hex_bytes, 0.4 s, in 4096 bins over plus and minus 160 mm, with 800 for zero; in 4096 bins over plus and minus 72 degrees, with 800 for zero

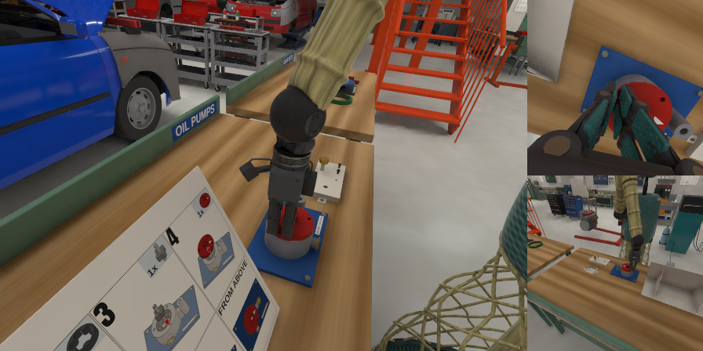R 65 386 412, 0 100 -1, 24 1 97, 8. Base. Camera 477, 4 55 84, 100 -8 0

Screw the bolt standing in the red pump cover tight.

7FF8168008097FB907FFF800800800
